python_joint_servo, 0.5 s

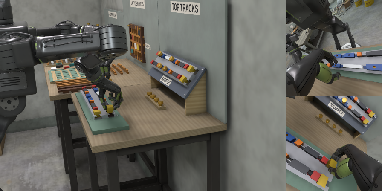R joints 95 21 -114 126 46 -76 116, 379 -9 54, -7 10 -99, 100 4 -7, 21, tips 15 27 124, 23 64 125, 6 63 125, -10 43 56, -22 42 51. L joints 87 48 -91 90 123 -97 -106, 402 218 113, 0 0 -100, 86 51 0, 30, tips 15 -24 124, 24 -69 125, 6 -70 125, -10 -40 66, -21 -39 60. Torso joints 433. Base. Camera 102 -1449 516, 27 92 -28, 95 -30 -6
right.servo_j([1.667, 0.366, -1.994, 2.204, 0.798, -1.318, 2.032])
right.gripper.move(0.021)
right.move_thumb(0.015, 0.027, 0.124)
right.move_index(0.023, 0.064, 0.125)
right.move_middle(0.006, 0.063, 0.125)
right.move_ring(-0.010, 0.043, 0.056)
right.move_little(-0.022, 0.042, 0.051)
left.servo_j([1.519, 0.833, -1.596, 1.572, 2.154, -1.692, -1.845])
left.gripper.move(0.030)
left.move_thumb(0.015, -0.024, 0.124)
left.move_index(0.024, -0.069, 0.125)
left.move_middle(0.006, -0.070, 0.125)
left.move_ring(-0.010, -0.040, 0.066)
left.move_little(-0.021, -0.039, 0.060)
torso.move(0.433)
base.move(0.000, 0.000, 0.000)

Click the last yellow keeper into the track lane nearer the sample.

right.servo_j([1.651, 0.259, -2.028, 2.196, 0.750, -1.454, 2.084])
right.gripper.move(0.006)
right.move_thumb(0.016, 0.053, 0.116)
right.move_index(0.022, 0.053, 0.121)
right.move_middle(0.006, 0.050, 0.119)
right.move_ring(-0.011, 0.043, 0.056)
left.servo_j([1.519, 0.832, -1.596, 1.572, 2.154, -1.692, -1.844])
